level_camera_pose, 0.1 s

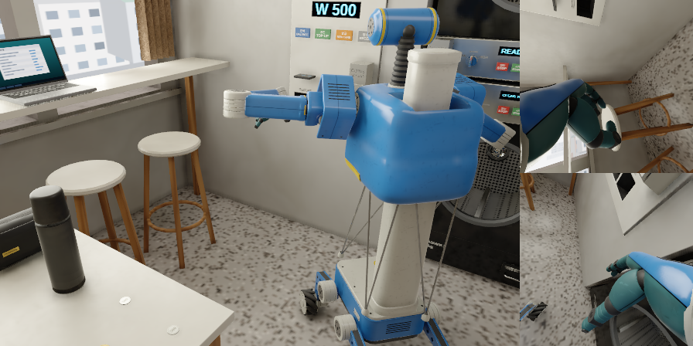R 666 603 1723, 4 98 -21, -18 21 96, 96, tips 15 -12 123, 21 106 124, 4 106 125. L -24 575 1754, -64 77 4, -6 0 -100, 19, tips 17 -23 106, 17 -70 108, 6 -44 74. Base. Camera 679, 0 42 91, 100 0 0
R667651681504598479482521596096t500500500i500500500m500500500 L494644689436577504494500400019t500500500i500500500m500500500 B500500500

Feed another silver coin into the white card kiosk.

L494644689436577504494500400018i500501500 B502510533
